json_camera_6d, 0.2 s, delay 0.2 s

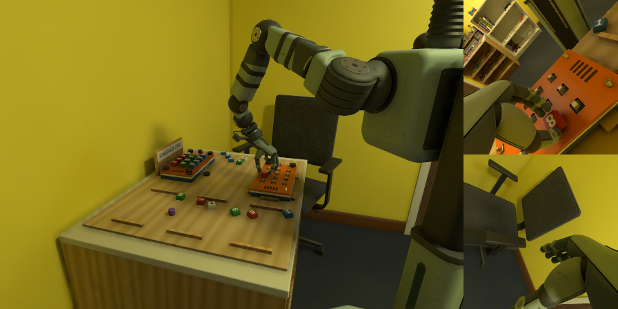R 606 -181 1075, 0 94 33, -13 -33 94, 81, tips 13 -10 103, 18 89 104, 3 90 105, -11 90 102. L 121 57 951, -4 96 26, -95 -12 27, 25, tips 13 -19 104, 20 -56 105, 7 -57 105, -9 -36 47. Base. Camera 433, 0 -94 -33
{"right": {"position": [0.606, -0.181, 1.075], "rotation": [-0.992, 0.043, -0.122, -0.130, -0.330, 0.935], "gripper": 0.081, "thumb": [0.013, -0.010, 0.103], "index": [0.018, 0.089, 0.104], "middle": [0.003, 0.090, 0.105], "ring": [-0.011, 0.090, 0.102]}, "left": {"position": [0.121, 0.057, 0.951], "rotation": [-0.294, 0.239, -0.925, -0.955, -0.118, 0.272], "gripper": 0.025, "thumb": [0.013, -0.019, 0.104], "index": [0.020, -0.056, 0.105], "middle": [0.007, -0.057, 0.105], "ring": [-0.009, -0.036, 0.047]}, "base": [0.000, 0.000, 0.000]}

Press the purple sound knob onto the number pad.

{"right": {"position": [0.607, -0.181, 1.075], "rotation": [-0.992, 0.042, -0.123, -0.130, -0.329, 0.935], "gripper": 0.081, "thumb": [0.013, -0.010, 0.103], "index": [0.018, 0.089, 0.104], "middle": [0.003, 0.090, 0.105], "ring": [-0.011, 0.090, 0.102]}, "left": {"position": [0.120, 0.034, 0.941], "rotation": [-0.294, 0.239, -0.926, -0.955, -0.119, 0.272], "gripper": 0.029, "thumb": [0.013, -0.018, 0.104], "index": [0.020, -0.060, 0.105], "middle": [0.006, -0.060, 0.105], "ring": [-0.009, -0.034, 0.055]}, "base": [0.000, 0.000, 0.000]}
